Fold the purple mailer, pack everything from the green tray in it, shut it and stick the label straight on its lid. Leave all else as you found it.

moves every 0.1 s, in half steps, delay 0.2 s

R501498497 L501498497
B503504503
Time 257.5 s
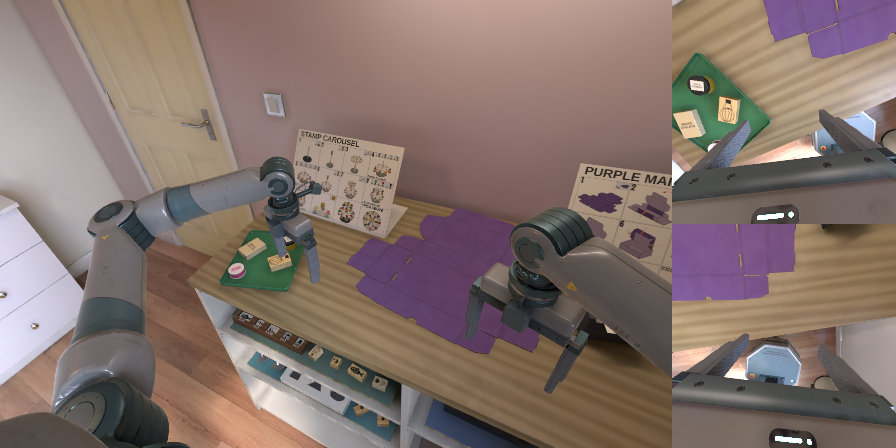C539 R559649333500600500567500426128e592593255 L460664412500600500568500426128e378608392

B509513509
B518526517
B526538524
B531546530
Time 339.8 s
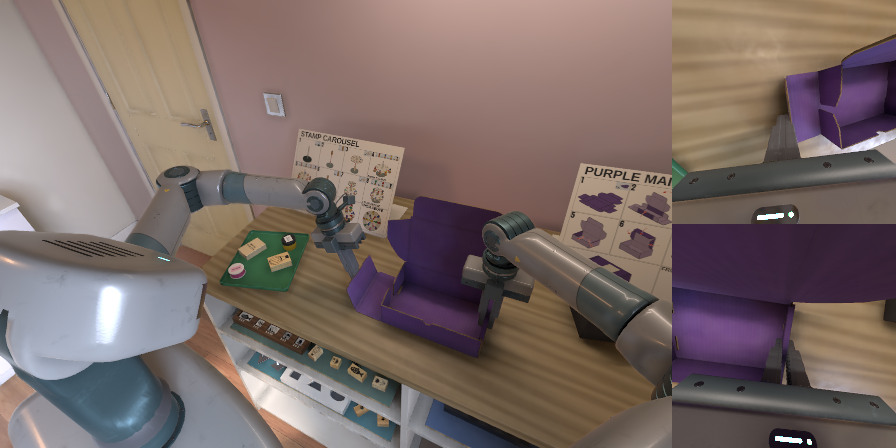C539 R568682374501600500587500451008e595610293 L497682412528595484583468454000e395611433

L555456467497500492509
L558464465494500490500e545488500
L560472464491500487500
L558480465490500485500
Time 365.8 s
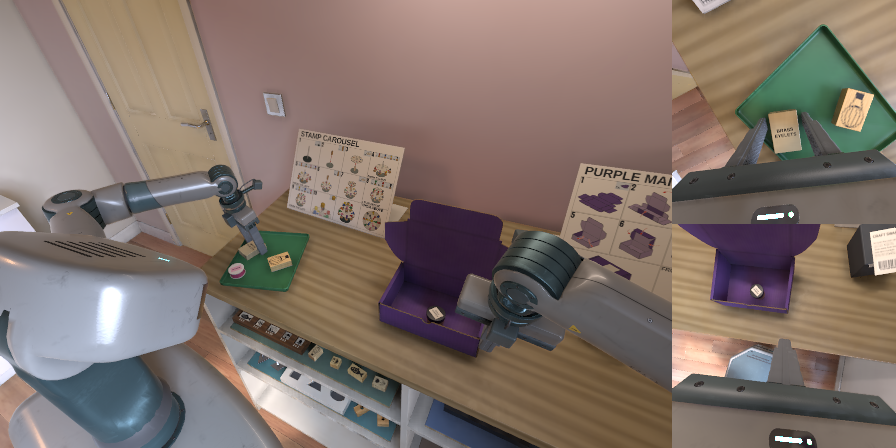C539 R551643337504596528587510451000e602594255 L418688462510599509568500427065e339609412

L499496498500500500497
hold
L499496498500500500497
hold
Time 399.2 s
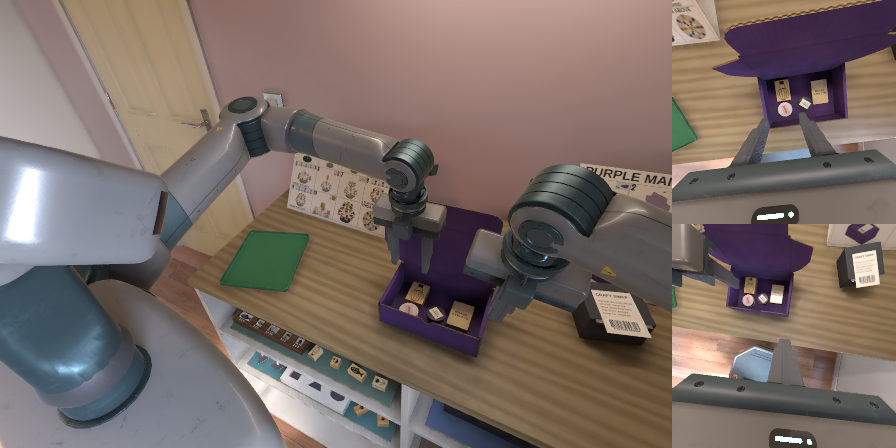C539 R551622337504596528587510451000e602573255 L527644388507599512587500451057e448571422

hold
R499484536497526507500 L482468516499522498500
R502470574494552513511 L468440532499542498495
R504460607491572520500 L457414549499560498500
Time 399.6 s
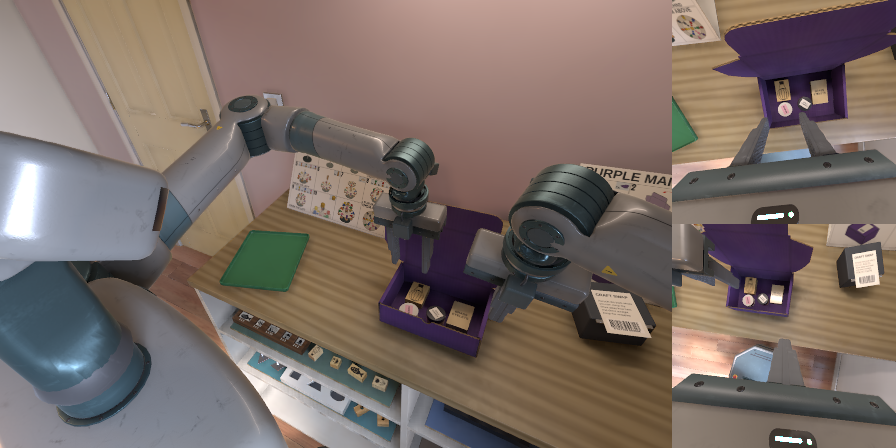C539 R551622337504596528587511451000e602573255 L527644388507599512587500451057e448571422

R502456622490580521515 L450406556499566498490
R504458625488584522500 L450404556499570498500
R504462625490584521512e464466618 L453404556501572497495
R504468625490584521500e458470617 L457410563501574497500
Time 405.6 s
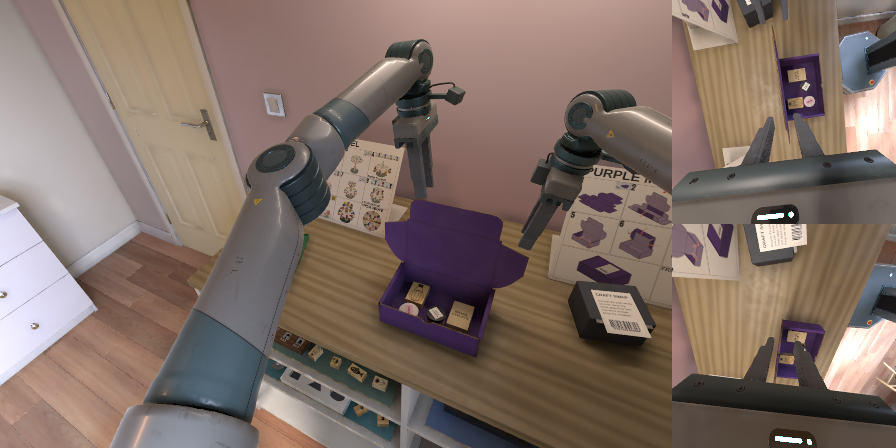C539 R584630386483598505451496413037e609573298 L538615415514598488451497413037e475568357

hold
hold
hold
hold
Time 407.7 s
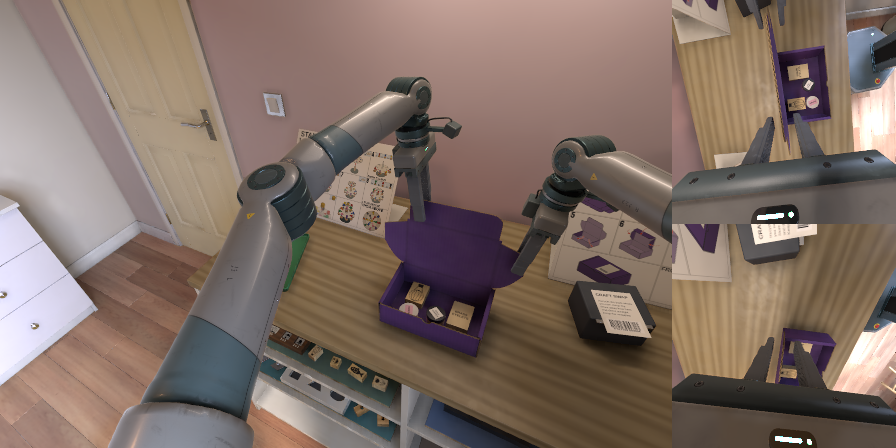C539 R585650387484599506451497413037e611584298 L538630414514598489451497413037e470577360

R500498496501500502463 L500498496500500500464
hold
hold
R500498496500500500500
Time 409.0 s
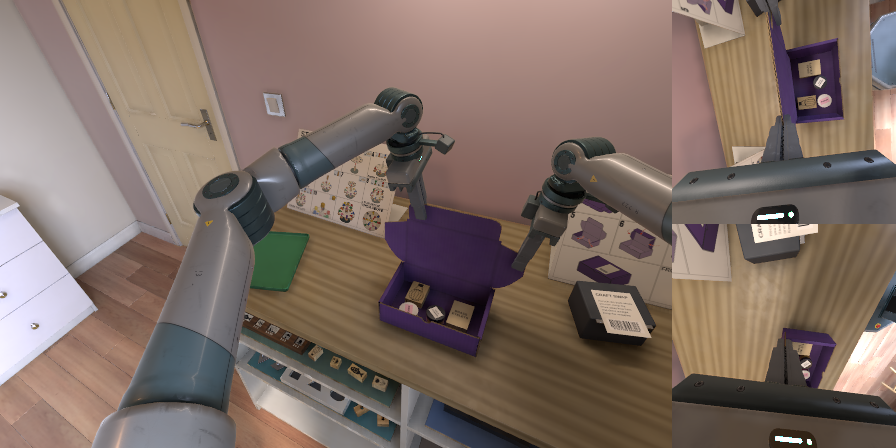C539 R585650387484598506451498413002e612584298 L537631413524597509452520414002e450580361

R501498494 L497502488542502473500e413530487
L497502488540502474500
L498504489540502474500
L498504489540502474500
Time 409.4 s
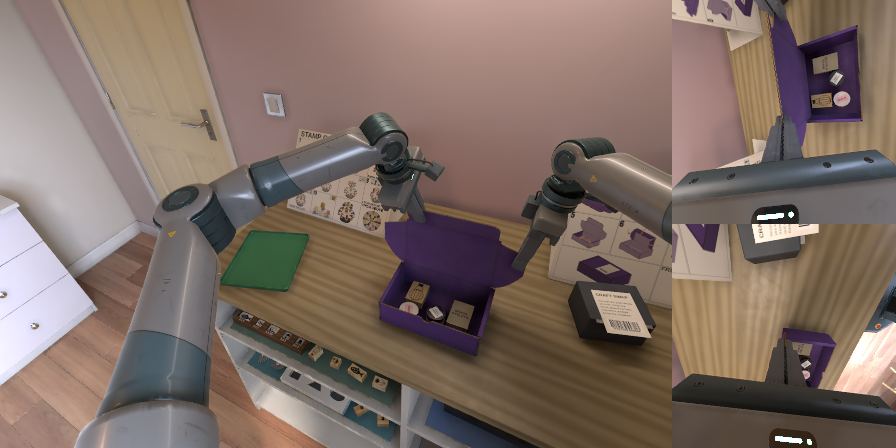C539 R585650387484598506451498413002e612584298 L537631412536588531457545422002e434583359

L498504489540502474500
L498506489540502474500
L499506491542502476500
L499506491538502478500
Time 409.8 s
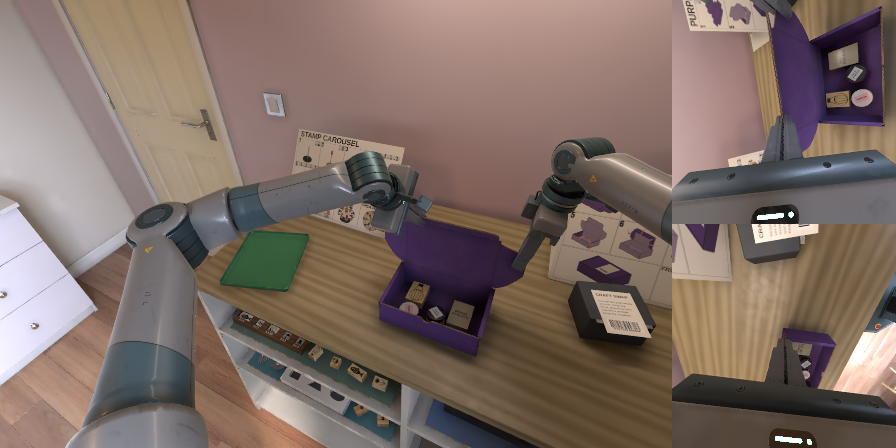C539 R585650387484598506451498413002e611584298 L536632410546573550464567435002e422589356

L500502493519502488500
L501498497492502503510
L503494501472502516505
L504494502462502522500
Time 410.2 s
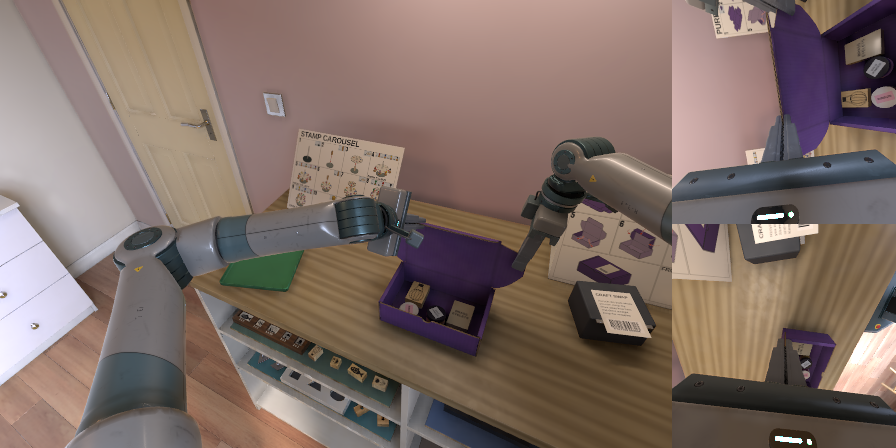C539 R585650387484599506451498413002e611584298 L536633410553557562472581449002e415598353

Re489504505 L506492501457500525500e559438522
Re489504505 L502488503457500525510e565440520
L489488509457500525500
L475490516458500524508
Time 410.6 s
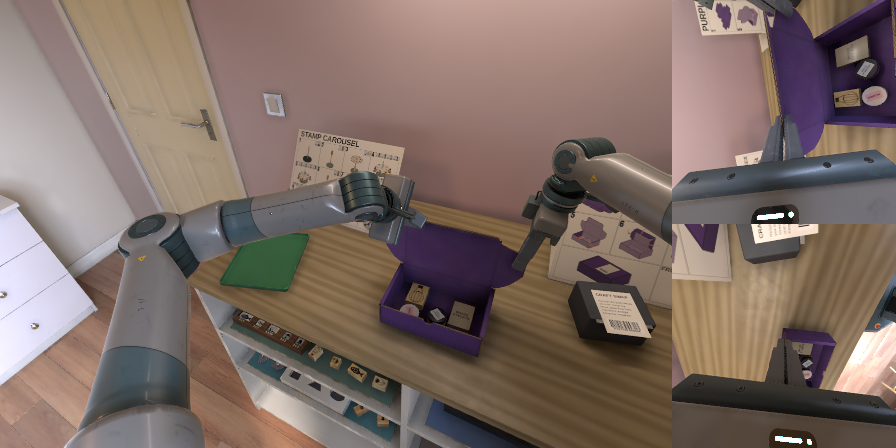C539 R585650387484598506451497413002e611584298 L536633410549570552465570438005e421591356

L463492524456500524500
L460492526456500524506
L459496529456500524500
L461502528457500525506
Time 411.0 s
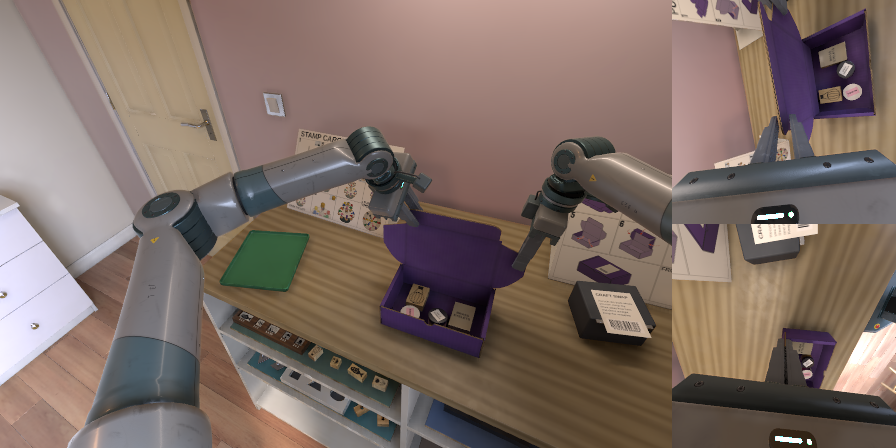C539 R585650387484599506451497413002e611584299 L533632413538586533457548424021e429583358

L461514528457500525500
L462526529458500524500
L467542523462500522500
L473560517470500519503
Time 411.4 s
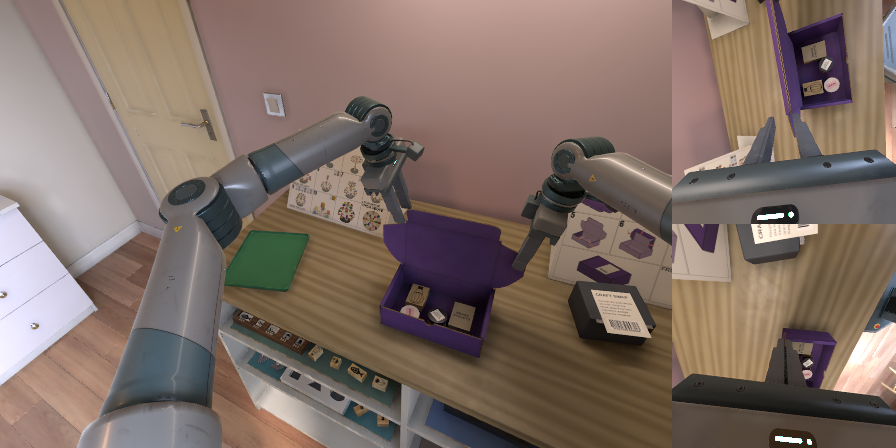C539 R585650387484599506451497413002e611584298 L526632418526596511453523415033e441580360

L482578509476500515500
L487590501485500510500
L493574497
L497546495498500504500
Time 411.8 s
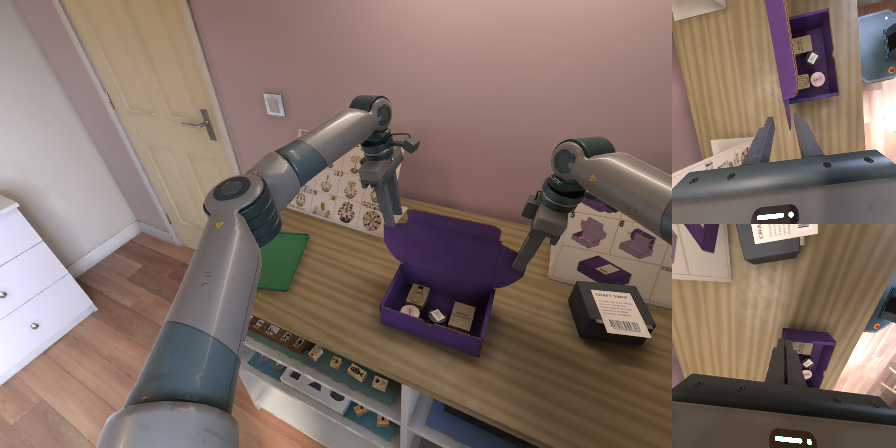C539 R585650387484599506451497413002e611584298 L522640422516598492451501413036e457582361

Re490506504 Le521506499
L500504496
hold
L501496497500498500464
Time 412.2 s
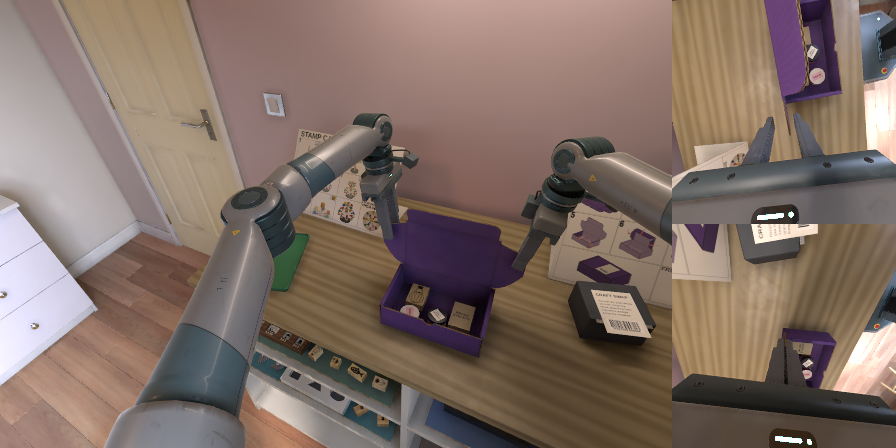C539 R585650387484599506451497413002e611584298 L521650422514598489451497413036e460587361

hold
hold
L501498494500500500500
hold
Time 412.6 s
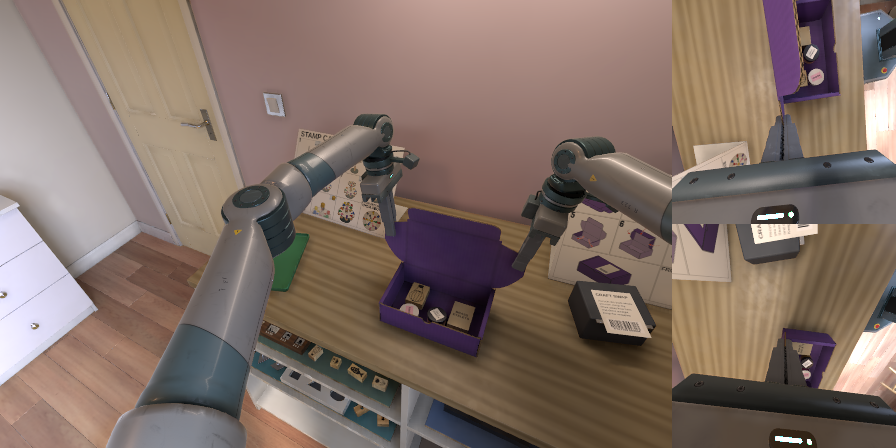C539 R585650387484599506451497413002e611584298 L521650423514598489451497413002e460586361

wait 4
L504496495
hold
hold
hold
R495498492502516499500 L500496488502484499500
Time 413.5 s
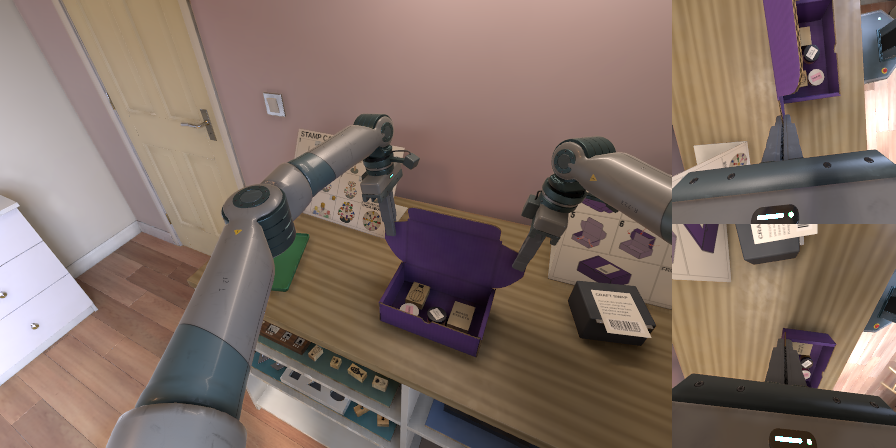C539 R585650387484598505451497413002e611584298 L521650423514598489451497413002e460586361

R491498487502530499500 L498496482502468499500
R486498483503544498500 L495496477503456501500
R484498479503550498500 L496496474502452499500
R483498480503552498500 L497496473502448499500
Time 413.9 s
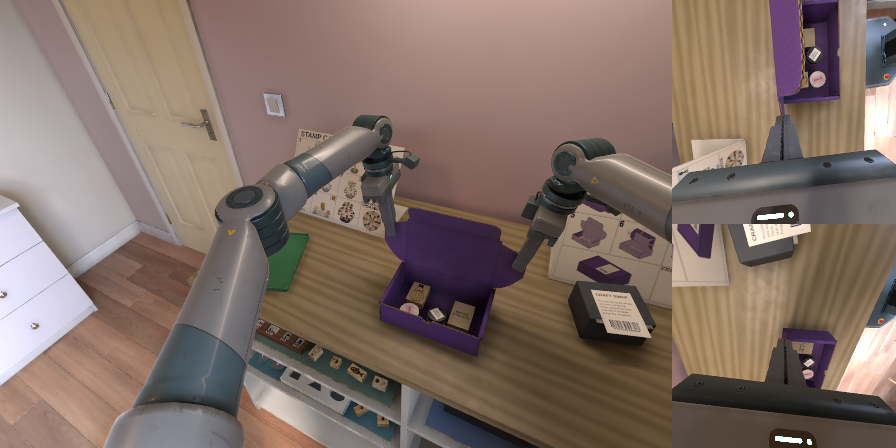C539 R585650386485599507444497417002e613584298 L521650422515599491460498409002e458586361

R484498482503554498500 L499498472502448499500
R482498483503554501500 L499498472502446499500e460496497
R480498484503554501500 L502498473502448499500
R481498486503552501500 L502498473502448499500
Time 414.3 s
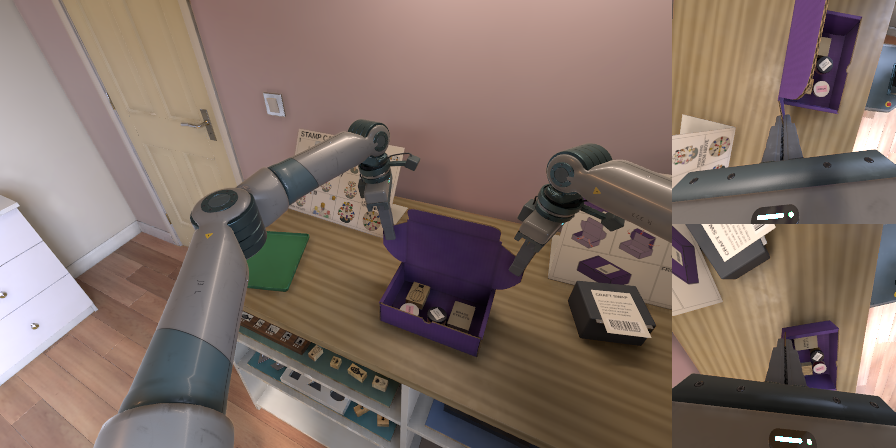C539 R583650384488599512426499433002e618582294 L520650419517599496482499402002e448587361

R480498487504552500500 L503498475502448499500
R480498487504552500500 L504498473503446498500
R478498488506554498500 L504498473502446496500
R477500491506554498500 L506498472504448495500
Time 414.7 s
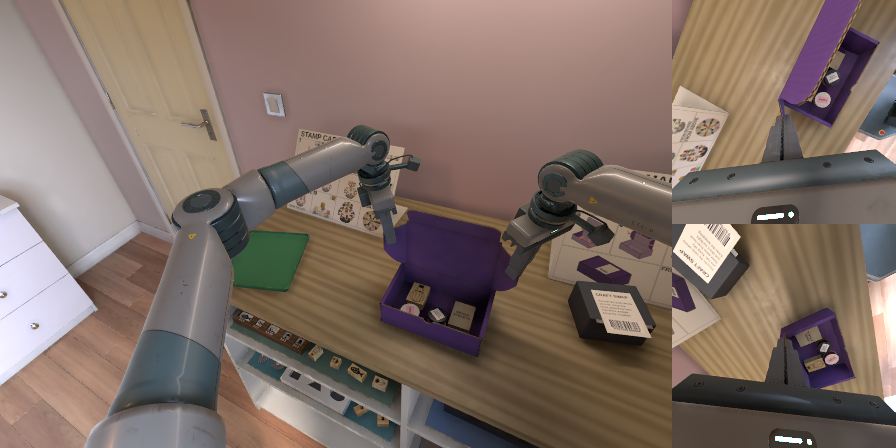C539 R580650382493598516409501459002e620580293 L520650415518598503513501401002e441586360

R477500491506552498500 L506498472504448495500
R477500491507552500500 L509500473504448495500
R477500491509552499500 L509500473505448492500
R476502492511552498500 L511502472505448492500e486500497
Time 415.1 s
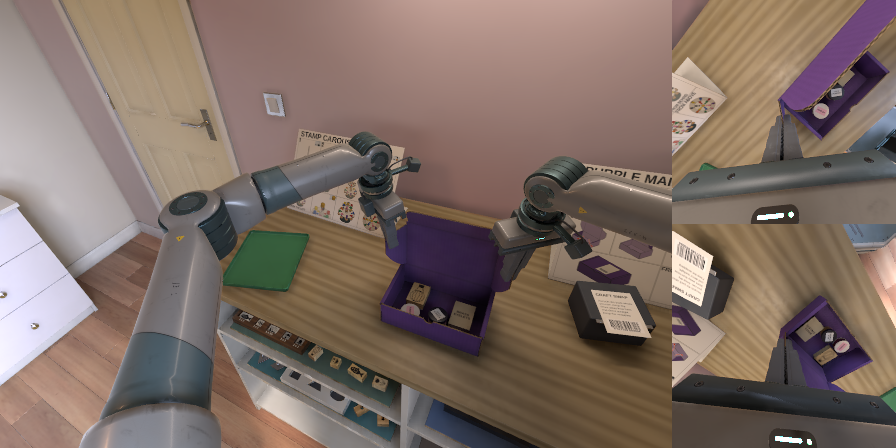C539 R577650381499598520401502483002e620578293 L520650412518598509537502407002e436586360

R476502492512552500500 L509502473506450491500e486498497
R474502493513552499500 L511502472506450491500
R477504493513550499500 L512504474508450490500
R477504493518548498500 L512504474510450486500
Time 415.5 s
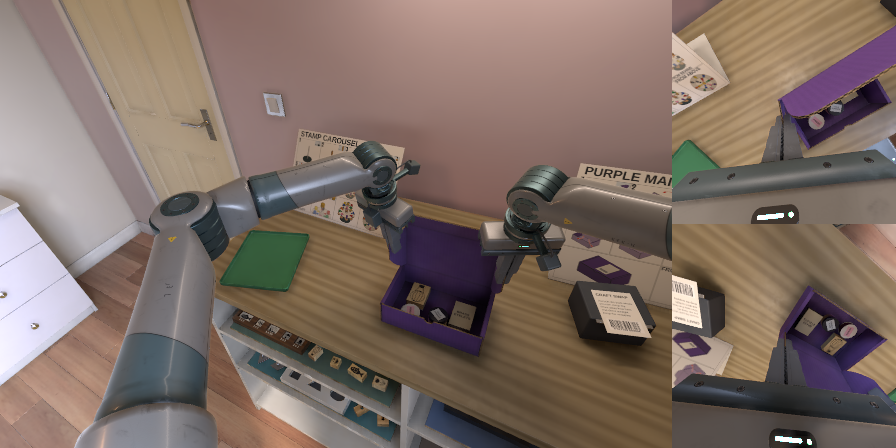C539 R573651380506597524401503515002e619576294 L521651409517597518564503423002e433586359

R477506493519548497500 L510506475511452484500
R476508492524546497500 L509508473514454481500
R475510490527542494500 L506512472518458479500
R476516485534532490500 L502518470525468477500
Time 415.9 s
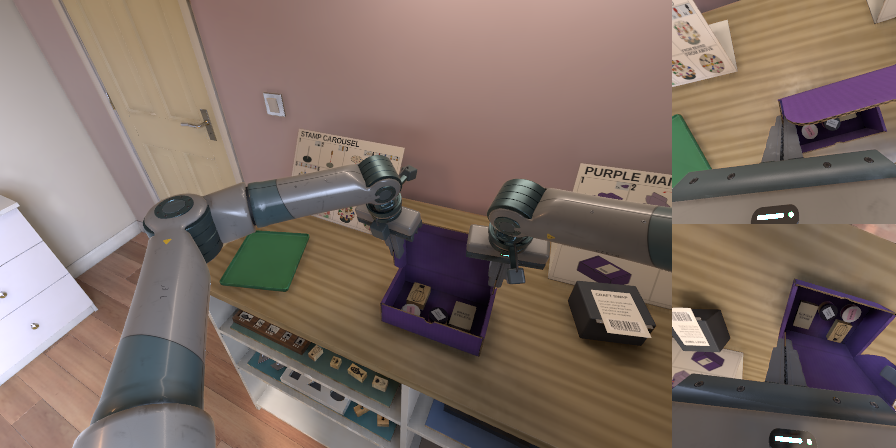C539 R570652379514594530408501540002e616575295 L522652405517594528582502443002e430586358

R480522480540522484500 L497524469533478474500
R482528476544512479500 L492528469539490472500
R484530475544506476500 L491532470542496473500e438554478
R487532475545502474500 L490536473543500475500
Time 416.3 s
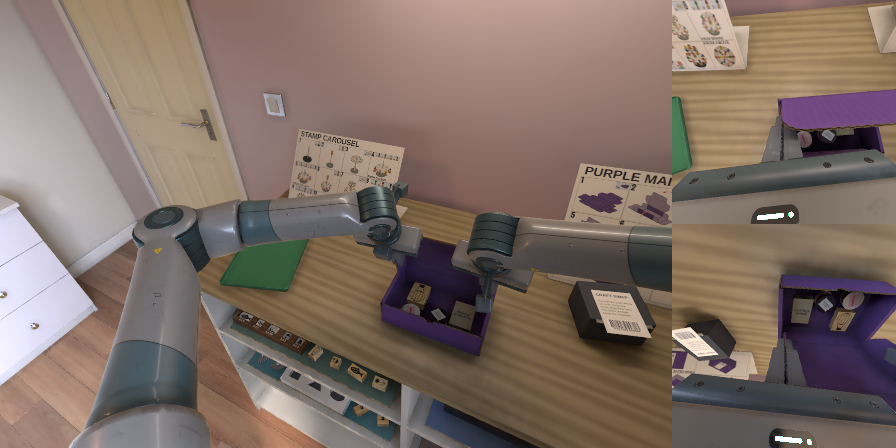C539 R567654377524588541416497555002e614575296 L523654402521588542591498458002e425590357

R488534477545500474500 L490536473543502475500
R489536479544498472500 L492540477546502475500
R491538482544498472500e451554527 L492542479546502475500
R492538484544498472500 L493542481547504477500
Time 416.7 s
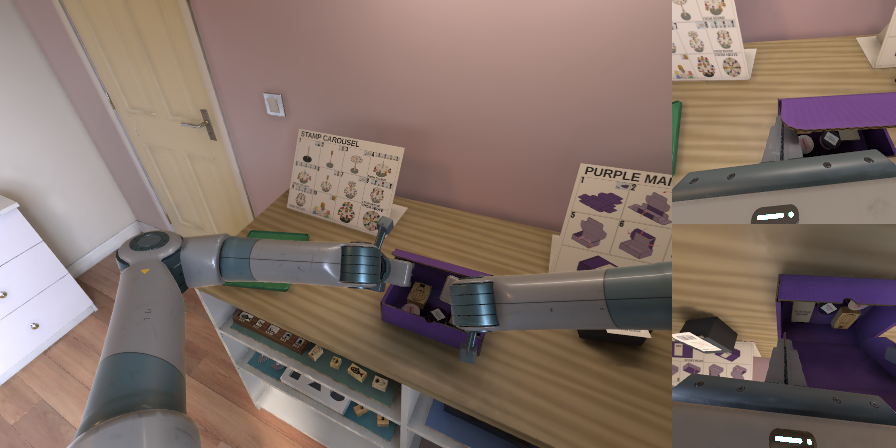C539 R565660373536570562417494555002e612579298 L521660398533570563591495458002e415599353

R493538485542498473500 L494540483544504479500
R494526487530498481500 L495530484531502485500e485560476
R496514490519500488500 L500518488518502491500
hold
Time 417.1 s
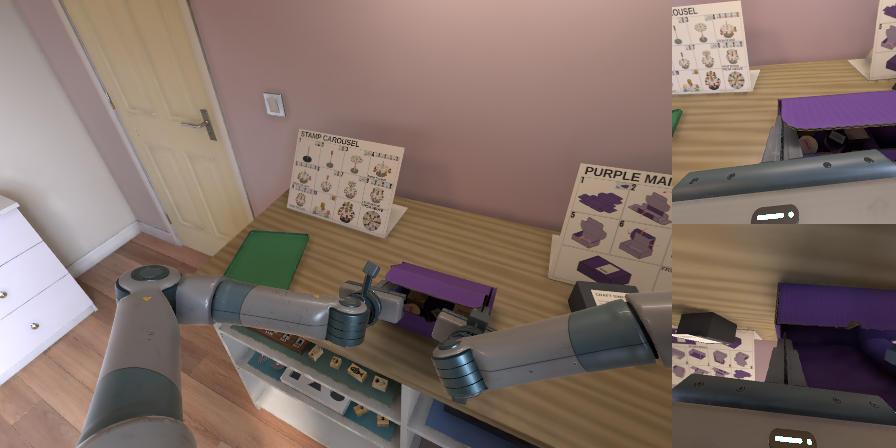C539 R563667371544548576415494553002e605588301 L519666396542547578589494456002e409613348

hold
hold
R500496500 L502500496
hold
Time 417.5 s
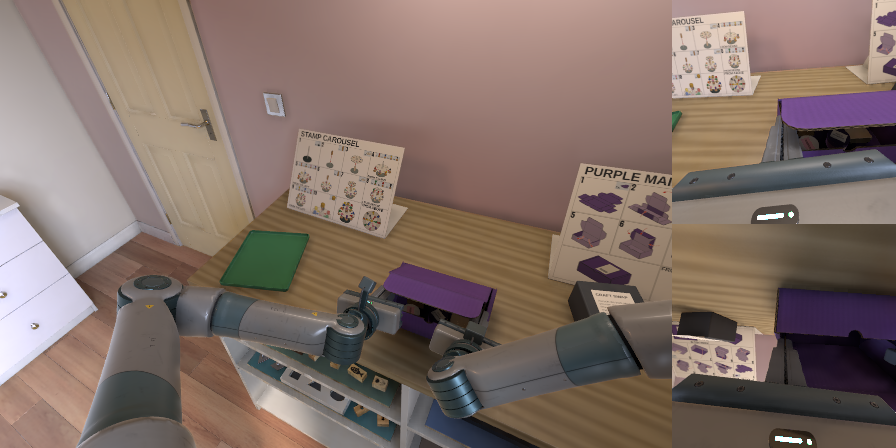C539 R563668370545543578415494552002e602592303 L519668395543542580589494455002e408617346

hold
L502500496499500503516
hold
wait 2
L499492491
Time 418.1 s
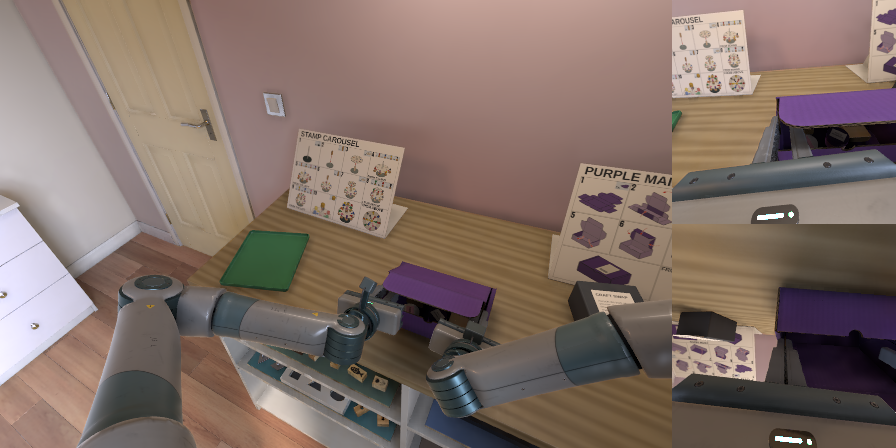C539 R563668371545543578415494552002e601592303 L519668395543542580589494455018e409617346

L485470465
L467444438
L446424437493502504500
L432416456483502511500e430420480
L443420489473502517500e450400492
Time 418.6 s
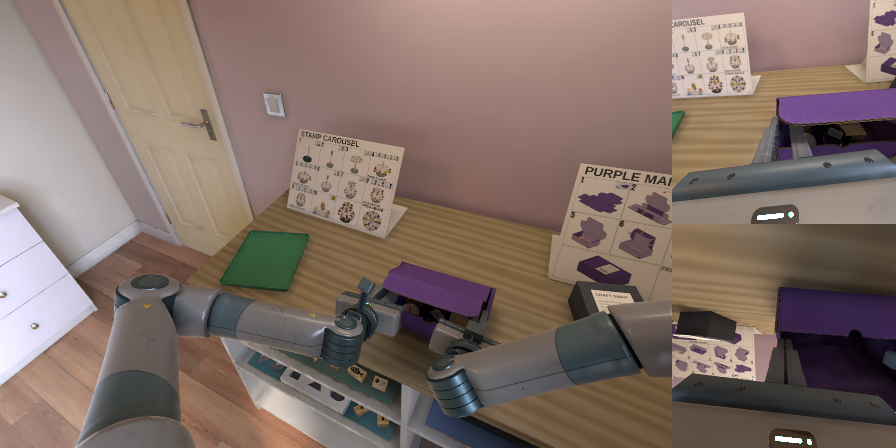C539 R563668371545543578415494552002e602592303 L517665392543543580589495455018e407616345

L467430512464502521500
L495438525458502524500
L514444529455502526500
L525448529455502526500
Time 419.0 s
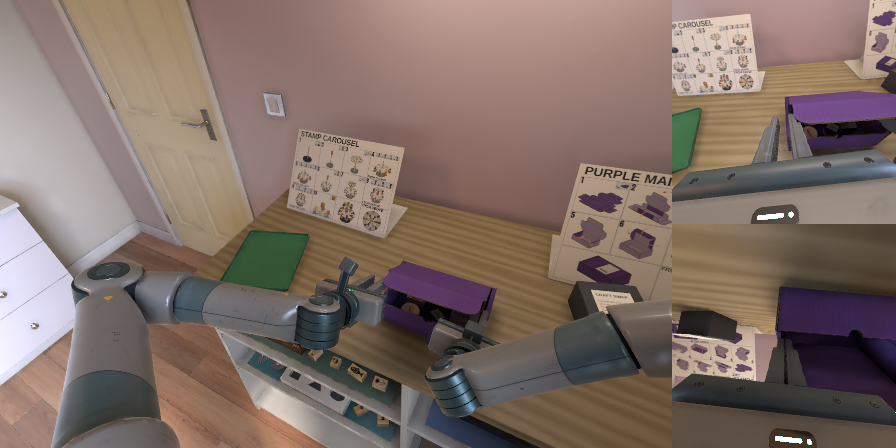C539 R563668371546543578415495552002e601592303 L508653388540554574589496455018e398603344

L533456526455502526500
L553472523455504526500
L571490519455504526518e623448552
L595510515455504526500
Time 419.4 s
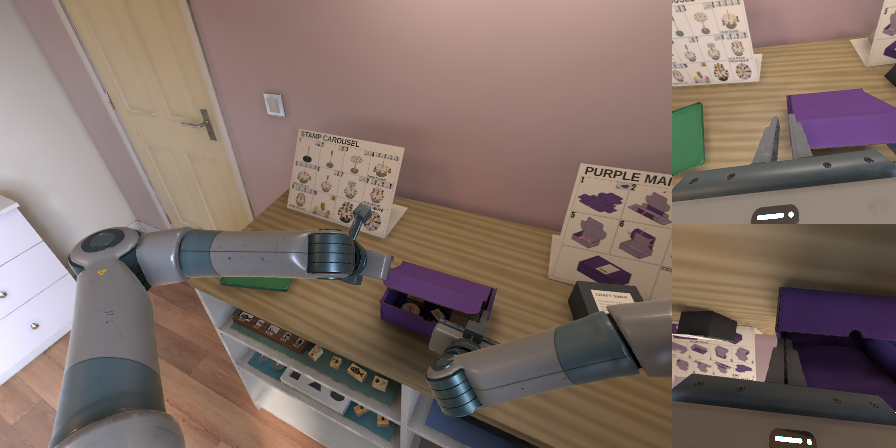C539 R563668371545543578415494552002e601592303 L511646393532575558589497455018e405591349

L612526512455502526523
L620538509455502526500
L621542508455502526522
L619546507457502525500
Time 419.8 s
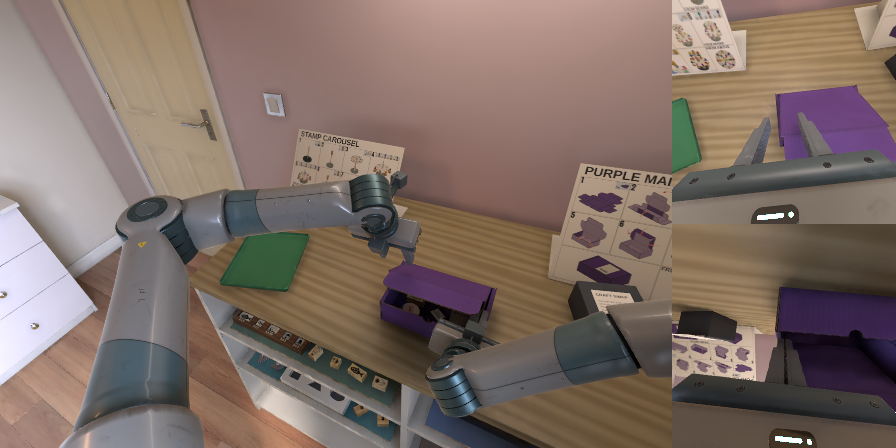C539 R563668371545543578415494552002e601592303 L523646397521590538588499453059e425584357

L612548504458502524523
L581556493470502519500
L545564481
L515554479e537526498
